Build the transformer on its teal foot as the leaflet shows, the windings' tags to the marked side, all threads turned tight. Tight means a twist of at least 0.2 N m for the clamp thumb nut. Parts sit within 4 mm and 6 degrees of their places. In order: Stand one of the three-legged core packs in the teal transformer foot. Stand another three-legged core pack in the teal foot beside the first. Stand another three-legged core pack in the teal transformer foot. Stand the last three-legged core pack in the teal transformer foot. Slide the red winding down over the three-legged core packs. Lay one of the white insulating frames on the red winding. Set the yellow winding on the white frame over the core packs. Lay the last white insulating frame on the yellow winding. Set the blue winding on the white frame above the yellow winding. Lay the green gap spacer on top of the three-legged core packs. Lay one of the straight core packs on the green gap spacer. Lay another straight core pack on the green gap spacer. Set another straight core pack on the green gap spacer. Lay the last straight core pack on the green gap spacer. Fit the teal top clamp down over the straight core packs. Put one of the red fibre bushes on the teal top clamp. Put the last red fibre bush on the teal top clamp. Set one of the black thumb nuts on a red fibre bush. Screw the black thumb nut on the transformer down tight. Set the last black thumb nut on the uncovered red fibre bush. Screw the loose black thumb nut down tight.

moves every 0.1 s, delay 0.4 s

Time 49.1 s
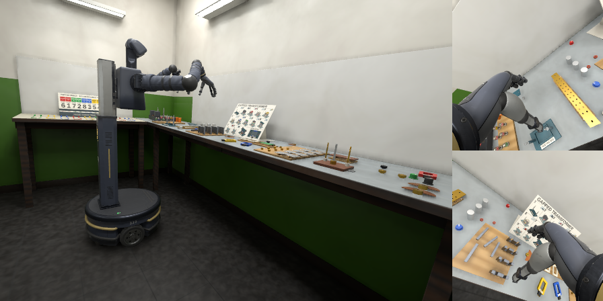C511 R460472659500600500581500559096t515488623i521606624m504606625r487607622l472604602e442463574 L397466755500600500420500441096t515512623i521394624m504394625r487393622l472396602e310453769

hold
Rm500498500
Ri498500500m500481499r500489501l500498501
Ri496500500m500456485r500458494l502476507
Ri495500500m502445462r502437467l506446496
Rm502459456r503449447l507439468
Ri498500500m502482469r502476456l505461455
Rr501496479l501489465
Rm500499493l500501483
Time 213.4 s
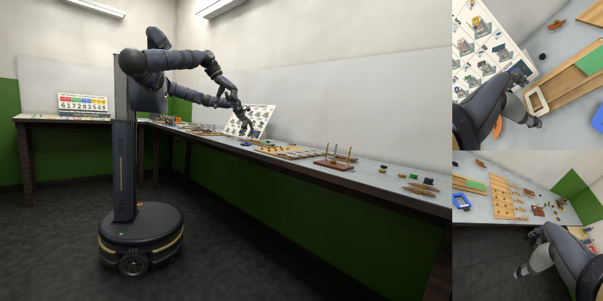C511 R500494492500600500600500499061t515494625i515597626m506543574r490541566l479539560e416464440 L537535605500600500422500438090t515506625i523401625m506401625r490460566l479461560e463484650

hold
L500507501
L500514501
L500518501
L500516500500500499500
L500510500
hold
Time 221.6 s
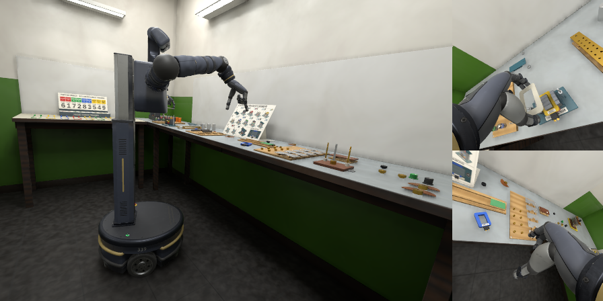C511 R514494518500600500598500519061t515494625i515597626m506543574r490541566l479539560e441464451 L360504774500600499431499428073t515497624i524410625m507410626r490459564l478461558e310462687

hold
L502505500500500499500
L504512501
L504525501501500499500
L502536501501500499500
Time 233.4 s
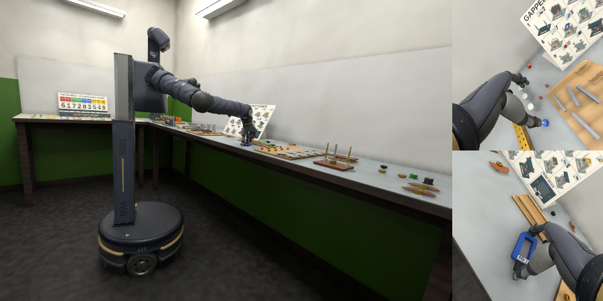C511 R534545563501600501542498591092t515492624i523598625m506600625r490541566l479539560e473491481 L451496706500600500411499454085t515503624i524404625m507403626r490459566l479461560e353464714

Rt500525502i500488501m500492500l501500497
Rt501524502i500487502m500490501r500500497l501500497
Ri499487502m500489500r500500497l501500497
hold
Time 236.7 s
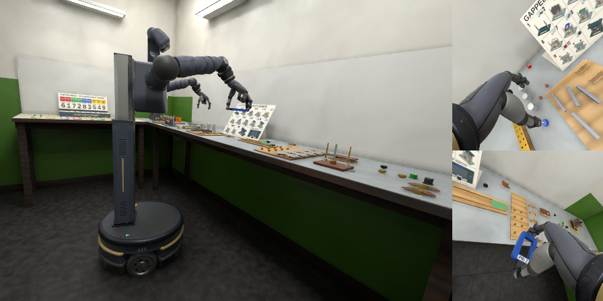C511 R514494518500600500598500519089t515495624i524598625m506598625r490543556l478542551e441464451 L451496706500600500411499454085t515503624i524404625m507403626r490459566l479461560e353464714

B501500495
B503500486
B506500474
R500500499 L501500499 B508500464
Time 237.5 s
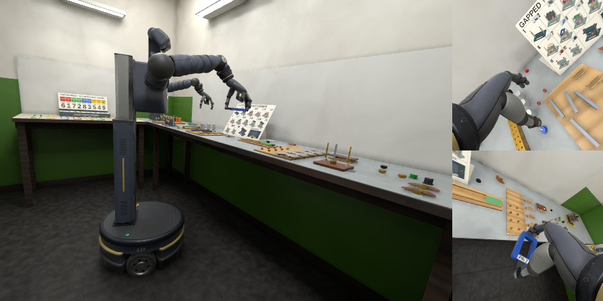C511 R512494509500600500599500512089t515495624i524598625m506598625r490543556l478542551e435464447 L462496701500600500408500460085t515503624i524404625m507403626r490459566l479461560e364464716

R500500499 L501500499 B516499429
B517499424
B517499421
B517499419
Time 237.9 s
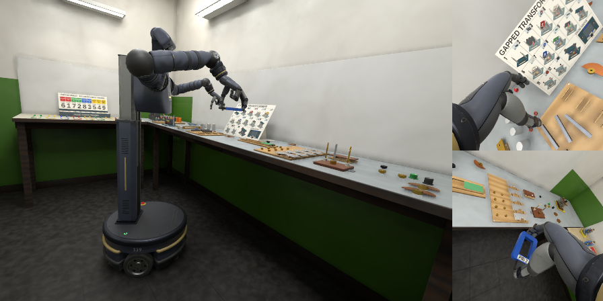C511 R503494487500600500600500494089t515495624i524598625m506598625r490543556l478542551e416464440 L488496685500600500403499477085t515503624i524404625m507403626r490459566l479461560e395465717

B518498419
B518498419
R500500500500501500500 B517499423
B516499428
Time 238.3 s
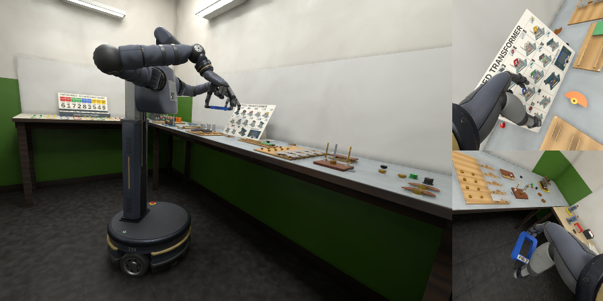C511 R484494458500600500595500469089t515495624i524598625m506598625r490543556l478542551e391464436 L521496653499600500400499503085t515503624i524404625m507403626r490459566l479461560e434465710

B515499432
Rt502522502 B513499436
B512499445
B510499453
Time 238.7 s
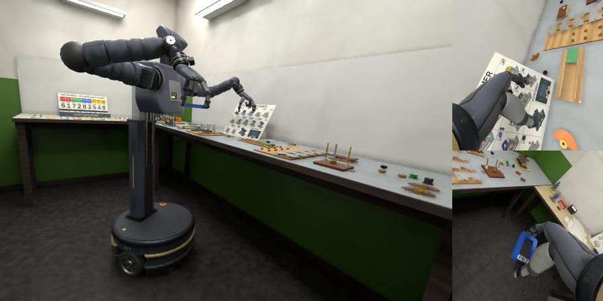C511 R462494438500600500585500447089t515495624i524598625m506598625r490543556l478542551e366464437 L542496619499600500403499526085t515503624i524404625m507403626r490459566l479461560e471465694

L500500502 B508499463
R501499501 B506499472
B504499483
R501499501500499500500 L499500502 B502499492
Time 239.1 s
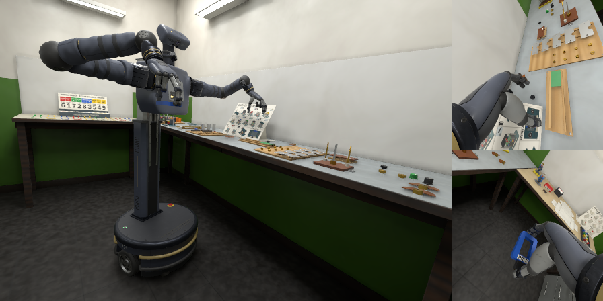C511 R445494428500600500576500435089t516494624i524598625m506598625r490543556l478542551e347464442 L551496595499600500408499540085t515503624i524404625m507403626r490459566l479461560e495465677

hold
hold
hold
hold
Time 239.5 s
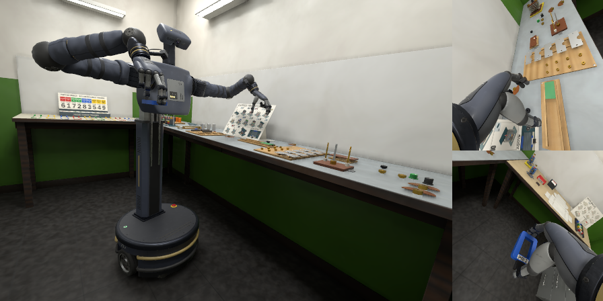C511 R439494425500600500573500431089t516494624i524598625m506598625r490543556l478542551e342464444 L554496586499600500411499545085t515503624i524404625m507403626r490459566l479461560e502465670

Rt499522502m500490501
hold
hold
Li499499500 B500500500
Lt500502500i497497500m499510499
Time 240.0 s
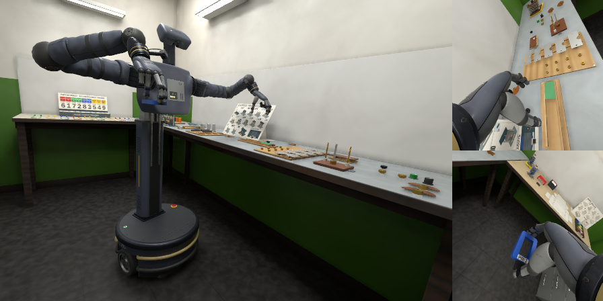C511 R439494425500600500573500432089t516494624i524598625m506598625r490543556l478542551e342464444 L553496586499600500411499545085t515503624i524404625m507403626r490459566l479461560e502464671

Lt500505500i495494500m498537485
Lt500508499i493493499m499547466
Li494495498m500538455
Lt500504499
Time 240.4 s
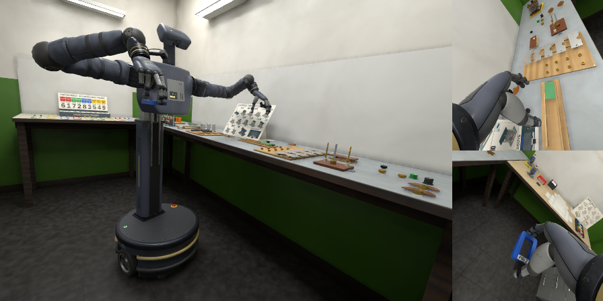C511 R439494425500600500573500432089t515495624i524598625m506598626r490543556l478542551e342464444 L553496586499600500411499545085t515504624i523402625m507406625r490459566l479461560e502464671

Lm501505485
Lm501502493
Lm500500496
L501500499500501500500t501498501i500501500m500500497
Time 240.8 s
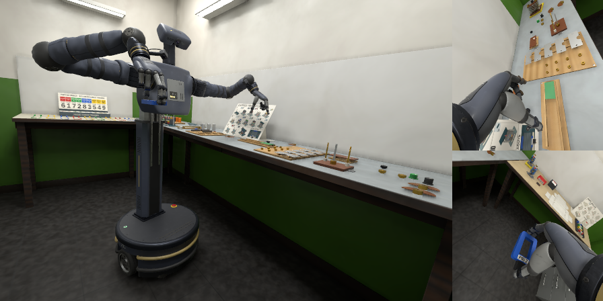C511 R439494425500600500573500432089t515495624i524598625m506598626r490543556l478542551e342464444 L553496586499600500411499545070t515511623i516398625m506455581r490459566l479461560e502464671

L503500496500503500500t501493502i500505501m500500497r500500499l500500499
Rt502522502 L507500491500507500500t500499501i500499500m500500499r500501500
L511500484500512500500t500499500i500494498l500501500
L516504478499517499500m500500501l500500501
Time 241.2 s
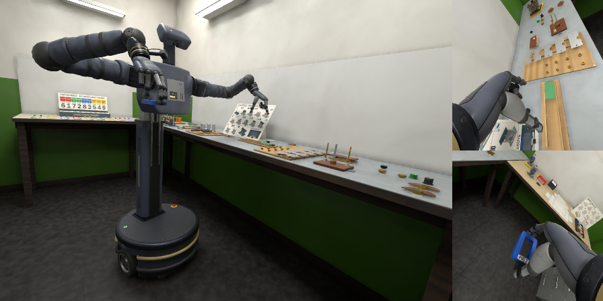C511 R439494425500600500573500432089t515495624i524598625m506598626r490543556l478542551e342464444 L554496586499600500411499545069t515512623i515400625m506456575r490459566l479461560e502464671

L520511472499521499500
L520521473499520500500
L516534479499516500500
L510546487500510499500
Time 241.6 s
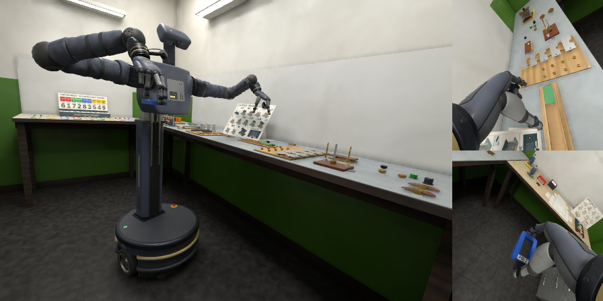C511 R439494425500600500573500432089t516494624i524598625m506598626r490543556l478542551e342464444 L558497580500600500420500560065t515509624i515401626m506456574r490460566l479461560e507467666

L504555495500505499500
L500556499
L499550501
Rt500522502 L499539500
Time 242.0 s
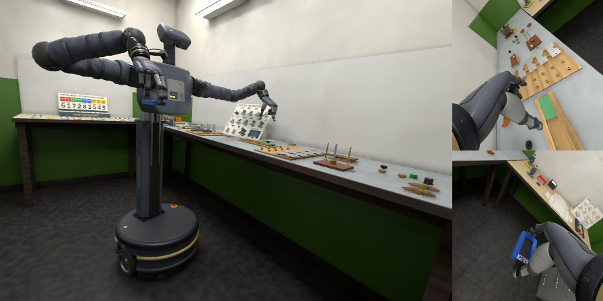C511 R439494425500600500573500432089t516494624i524598625m506598626r490543556l478542551e342464444 L565510570500600500436500577065t515509624i515402626m506457574r490460566l479461560e513472660

L500526500
L500514500
L500505501
hold
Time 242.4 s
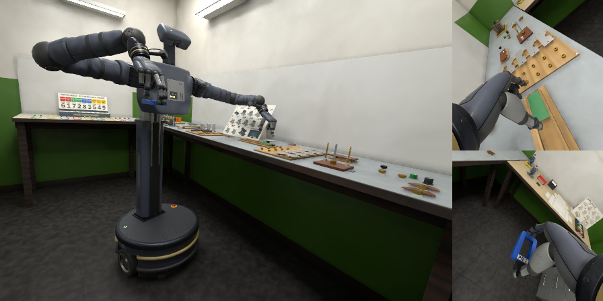C511 R439494425500600500573500432089t516494624i524598625m506598626r490543556l478542551e342464444 L565532570500600499438500578065t515509624i515402626m506457574r490460566l479461560e512477659

hold
hold
hold
hold
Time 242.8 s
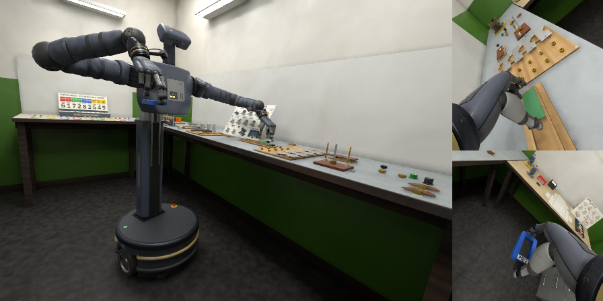C511 R439494425500600500573500432089t516494624i524598625m506598626r490543556l478542551e342464444 L565535570500600499437501578065t515509624i515402626m506457574r490460566l479461560e512477659

hold
L500507500
L500514499
L500518499500501500500
L500516500
Rt499522502m500490500 L500510500
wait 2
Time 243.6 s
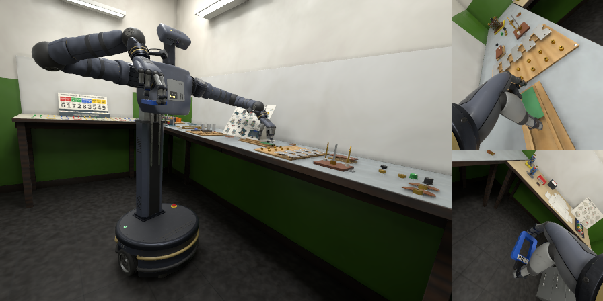C511 R439494425500600500573500432089t516494624i524598625m506598626r490543556l478542551e342464444 L565539570500600499438501578065t515509624i515402626m506457574r490460566l479461560e512479659

Lt500493501i500500499
Lt500492501i500501500
Li500500499
Lt500499500i500497499l500500499
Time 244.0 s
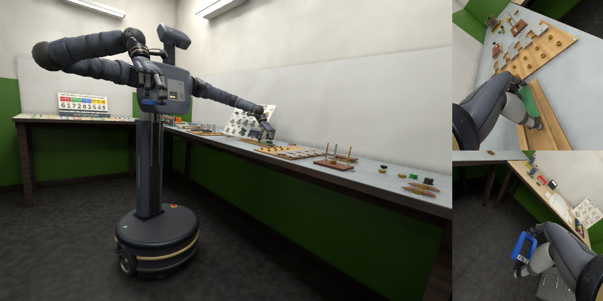C511 R439494425500600500573500432089t515494624i524598625m506598626r490543556l478542551e342464444 L565543570500600499438501578065t515509624i515402626m506457574r490460566l479461560e512480658

Lt500495501i500501500m500500498r500499498l500500498
Lt500489502i500507501m500500497r500500497l501500497
Lt500488502i500508502m500500497r500500497
L500500501i500508501m500500497r500500497l501499497
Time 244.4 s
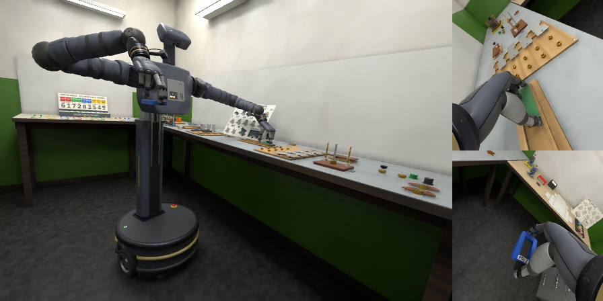C511 R439494425500600500573500432089t514494624i524598625m506598626r490543556l478542551e342464444 L565543569500600499438501578057t516503625i516405627m506457574r490460566l479461560e512480658

Rt502522502 Lt500489501m500500497r500500497
Li500509501m500500497r500500497l500500498
Lm500500497r500500497l500500498
L500499500i500510501m500500497l500500498
